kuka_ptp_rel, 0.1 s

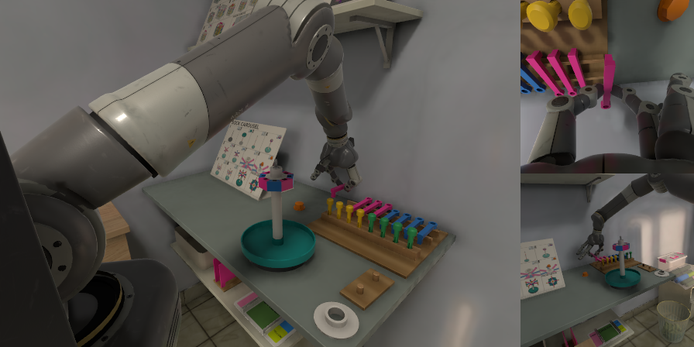R joints 61 57 31 68 -51 47 -63, 637 -556 101, 28 -28 -92, 86 49 12, 7, tips 0 -16 175, 30 110 169, 0 14 177, -30 109 169. Torso joints 696. Base. Camera -177 -198 444, 94 -9 -33, -11 -99 -4

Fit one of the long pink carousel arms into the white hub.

PTP_REL {A1 -2.44, A2 -3.52, A3 -2.15, A4 3.29, A5 -1.65, A6 0.92, A7 9.54}
GRIP(0.0)
SET_index({index_x 0.0, index_y 1.0, index_z -0.5})
SET_ring({ring_x 0.0, ring_y -2.6, ring_z 1.6})
